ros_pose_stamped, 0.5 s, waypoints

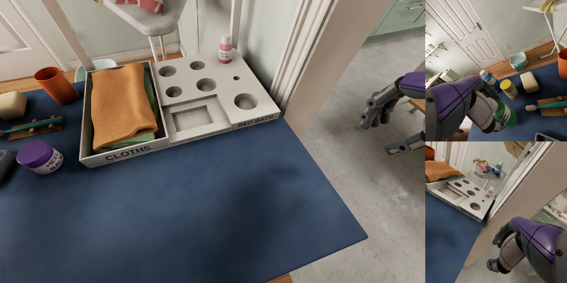R 405 -228 122, 0 0 -100, 94 35 0, 34, tips 15 22 124, 21 71 126, 4 71 125, -12 72 122. L 328 577 100, 0 0 -100, -63 -78 0, 35, tips 15 -20 124, 24 -70 125, 6 -69 125, -10 -42 57. Base. Head 8 56. Camera 197 10 356, 55 8 -83, 14 -99 0
right_pose: {position: {x: 0.4050, y: -0.2282, z: 0.1221}, orientation: {x: 0.570, y: 0.822, z: 0.001, w: 0.000}}
right_gripper: {position: 0.0338}
right_thumb: {thumb_x: 0.0149, thumb_y: 0.0223, thumb_z: 0.1244}
right_index: {index_x: 0.0209, index_y: 0.0709, index_z: 0.1256}
right_middle: {middle_x: 0.0039, middle_y: 0.0714, middle_z: 0.1255}
right_ring: {ring_x: -0.0122, ring_y: 0.0717, ring_z: 0.1217}
left_pose: {position: {x: 0.3276, y: 0.5769, z: 0.1000}, orientation: {x: 0.943, y: -0.334, z: 0.000, w: 0.001}}
left_gripper: {position: 0.0345}
left_thumb: {thumb_x: 0.0155, thumb_y: -0.0201, thumb_z: 0.1243}
left_index: {index_x: 0.0242, index_y: -0.0700, index_z: 0.1250}
left_middle: {middle_x: 0.0063, middle_y: -0.0693, middle_z: 0.1252}
left_ring: {ring_x: -0.0097, ring_y: -0.0415, ring_z: 0.0569}
base: {forward: 0.0000, left: 0.0000, turn_left: 0.000}
head: {pan: 0.138, tilt: 0.978}

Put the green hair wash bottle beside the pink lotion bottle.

right_thumb: {thumb_x: 0.0148, thumb_y: 0.0216, thumb_z: 0.1245}
right_index: {index_x: 0.0209, index_y: 0.0708, index_z: 0.1257}
right_middle: {middle_x: 0.0039, middle_y: 0.0716, middle_z: 0.1256}
right_ring: {ring_x: -0.0124, ring_y: 0.0712, ring_z: 0.1219}
left_pose: {position: {x: 0.3466, y: 0.5424, z: 0.1530}, orientation: {x: 0.929, y: -0.370, z: 0.001, w: -0.001}}
left_gripper: {position: 0.0200}
left_thumb: {thumb_x: 0.0173, thumb_y: -0.0422, thumb_z: 0.1192}
left_index: {index_x: 0.0227, index_y: -0.0594, index_z: 0.1225}
left_middle: {middle_x: 0.0060, middle_y: -0.0578, middle_z: 0.1214}
left_ring: {ring_x: -0.0097, ring_y: -0.0422, ring_z: 0.0556}
head: {pan: 0.138, tilt: 0.975}
